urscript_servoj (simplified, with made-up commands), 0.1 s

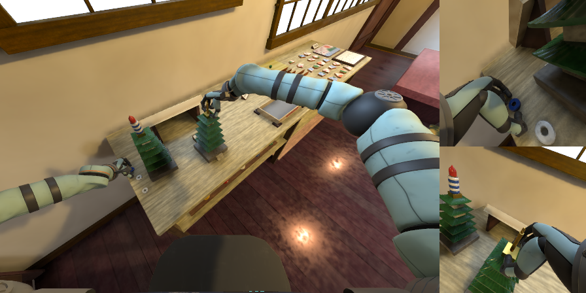R joints 89 37 -75 76 115 -50 31, 568 47 220, -26 32 -91, 75 66 1, 12, tips 14 22 91, 14 56 92, 5 38 53. L joints 26 79 -55 108 31 -49 119, 452 396 0, 13 -22 -97, -86 -51 0, 22, tips 14 -16 90, 14 -63 91, 5 -37 62. Torso joints 239. Base. Head 0 46. Camera 141 2 596, 60 0 -80, 0 -100 0
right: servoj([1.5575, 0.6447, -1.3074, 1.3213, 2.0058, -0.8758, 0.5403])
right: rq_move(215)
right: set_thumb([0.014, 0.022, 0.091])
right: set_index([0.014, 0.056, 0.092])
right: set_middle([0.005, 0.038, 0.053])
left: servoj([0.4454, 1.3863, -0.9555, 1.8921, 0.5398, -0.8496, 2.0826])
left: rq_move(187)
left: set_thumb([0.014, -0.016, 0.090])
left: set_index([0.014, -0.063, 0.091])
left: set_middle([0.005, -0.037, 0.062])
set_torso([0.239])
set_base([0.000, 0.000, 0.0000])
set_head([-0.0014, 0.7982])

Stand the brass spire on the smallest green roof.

right: servoj([1.5578, 0.6452, -1.3079, 1.3225, 2.0046, -0.8751, 0.5413])
right: rq_move(255)
right: set_thumb([0.014, 0.025, 0.090])
right: set_index([0.015, 0.052, 0.091])
right: set_middle([0.005, 0.037, 0.053])
left: servoj([0.4454, 1.3858, -0.9555, 1.8913, 0.5401, -0.8490, 2.0820])
left: rq_move(200)
left: set_thumb([0.015, -0.021, 0.090])
left: set_index([0.015, -0.058, 0.091])
set_base([0.000, 0.000, -0.0003])
